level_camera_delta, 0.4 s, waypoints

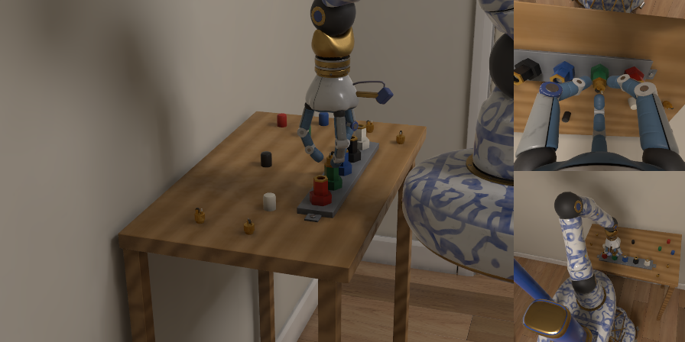R 114 553 1396, -1 100 0, -72 0 -70, 28, tips 0 -22 146, 19 11 146, -19 11 146. Base. Camera 625, -1 38 92, 100 3 0

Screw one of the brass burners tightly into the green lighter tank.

R500500500500491500501i500500500m499501499 B500500500
